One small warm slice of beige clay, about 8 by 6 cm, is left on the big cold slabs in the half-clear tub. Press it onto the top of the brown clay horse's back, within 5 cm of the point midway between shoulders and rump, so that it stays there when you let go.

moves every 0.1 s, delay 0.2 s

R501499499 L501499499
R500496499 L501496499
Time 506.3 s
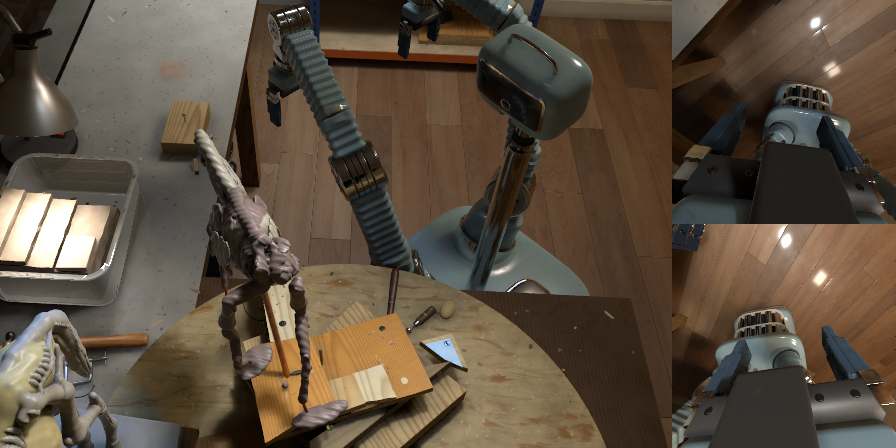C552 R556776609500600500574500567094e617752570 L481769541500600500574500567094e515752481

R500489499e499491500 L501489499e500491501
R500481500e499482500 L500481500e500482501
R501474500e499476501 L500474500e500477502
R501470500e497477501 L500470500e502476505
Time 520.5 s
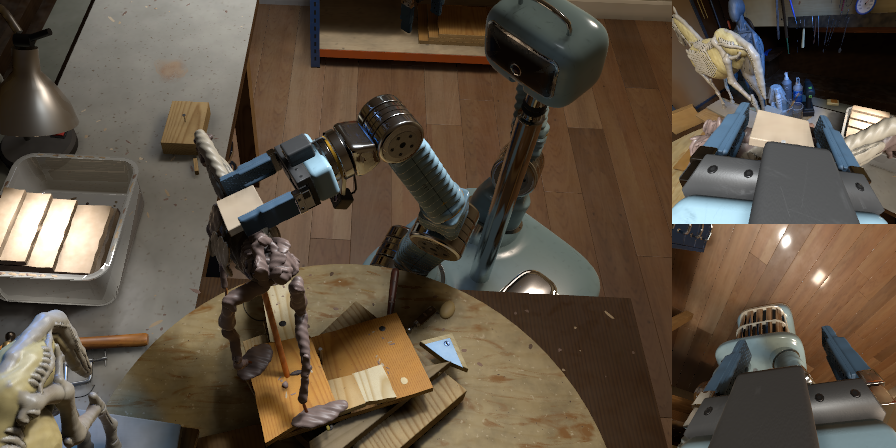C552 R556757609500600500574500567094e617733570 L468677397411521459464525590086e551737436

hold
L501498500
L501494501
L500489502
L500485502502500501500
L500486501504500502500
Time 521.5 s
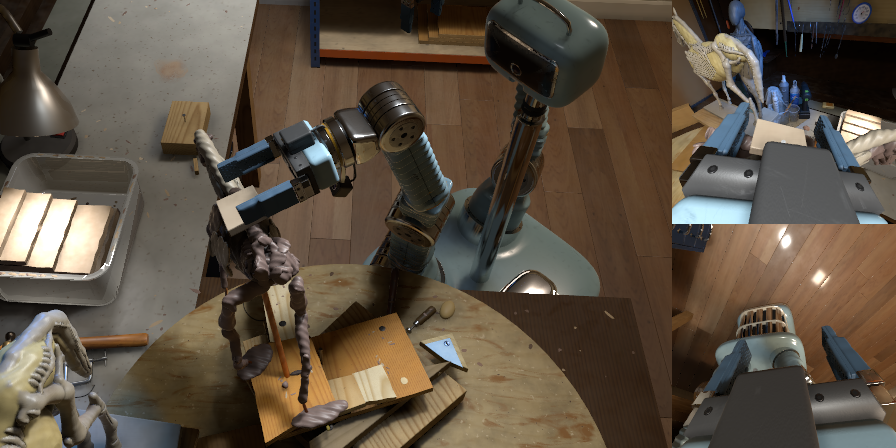C552 R556757609500600500574500567094e617733570 L468672398411521460464521591086e540734441

L501498499
L501498499501500500460
L501498500501500500460
L501499500500500500460
L501499500500500500460
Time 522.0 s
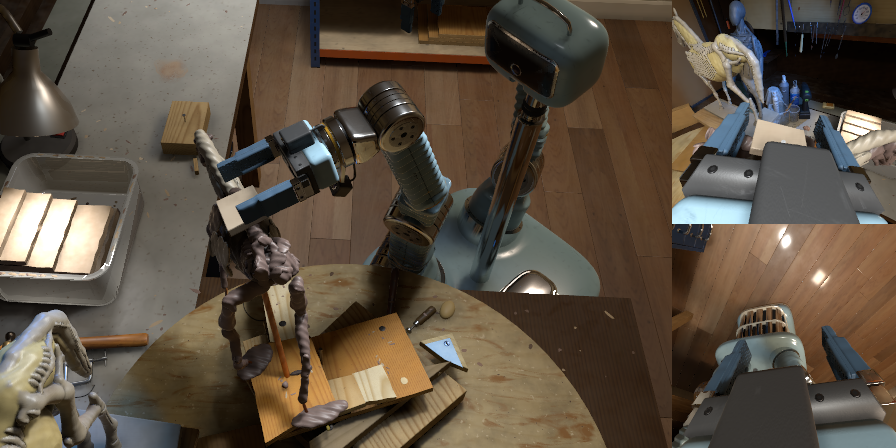C552 R556757609500600500574500567094e617733570 L468671398411521460464520591073e538733442

L502498499500500500469
L501498500
hold
hold
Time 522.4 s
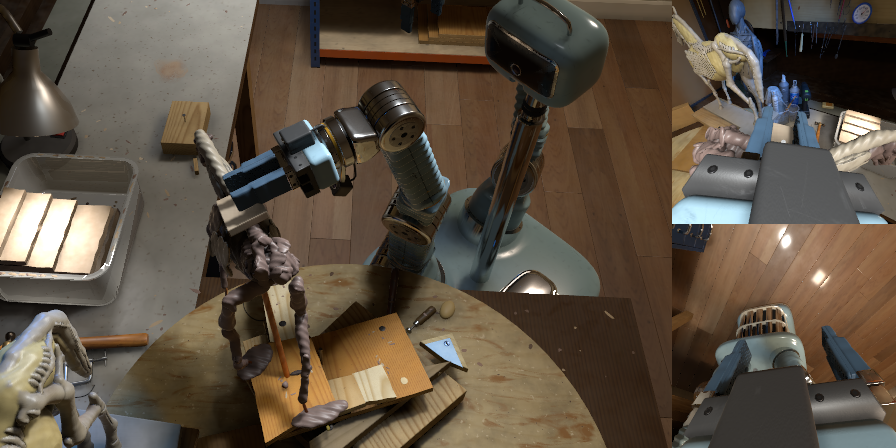C552 R556757609500600500574500567094e617733570 L468671398411521460464521591020e538733442

L502499499
L504502498
L506506498
L506507498
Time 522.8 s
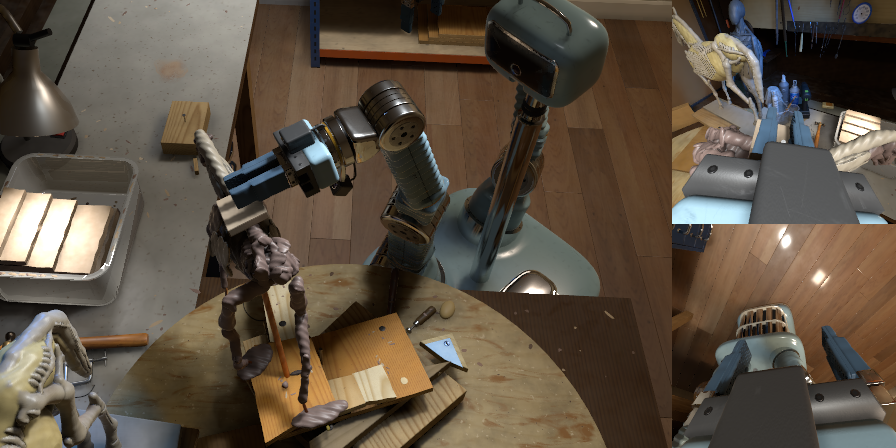C552 R556757609500600500574500567094e617733570 L468671398411521460464521591020e540734441

L503506499
L501504499
L500503499
L500504499
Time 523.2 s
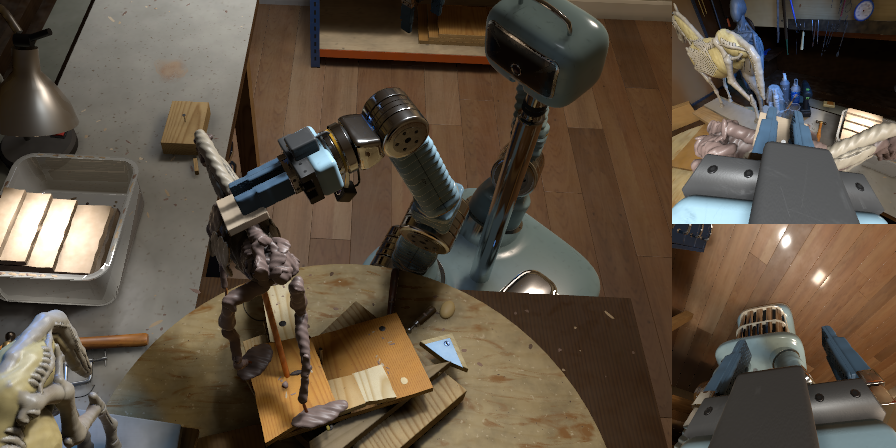C552 R556757609500600500574500567094e617733570 L469674397411521460464521591020e547735438

L500505499
hold
hold
hold
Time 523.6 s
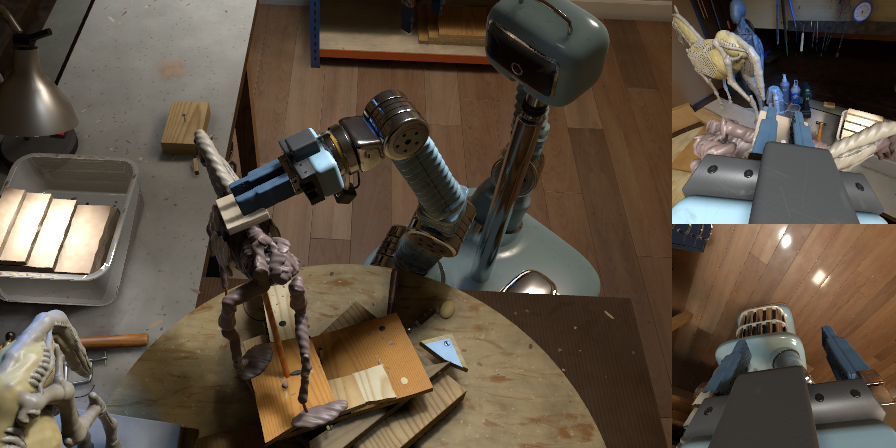C552 R557757609500600500574500567094e617733570 L470674398411520460464522591020e549736437

L500501497
L500497498
L503492500
L508488502501499500540
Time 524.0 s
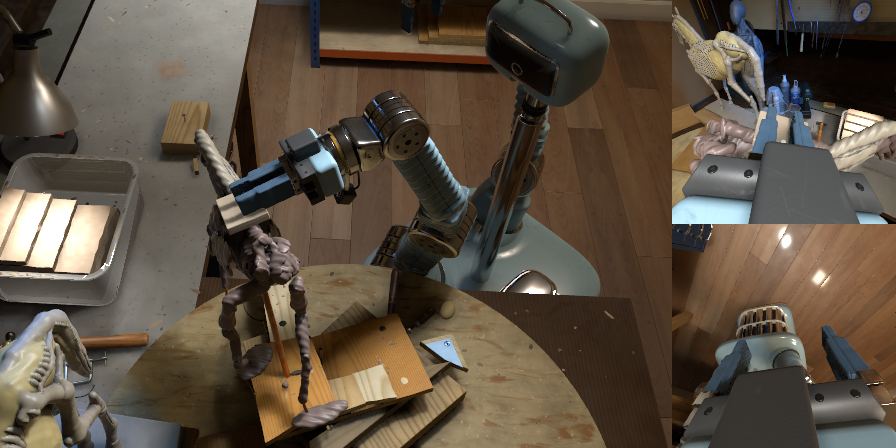C552 R557757609500600500574500567094e617733570 L470674397411520460464521591020e547736438

L516489506500500500540
L522493510500500500540
L529496512500500500540
L533498514500500500536
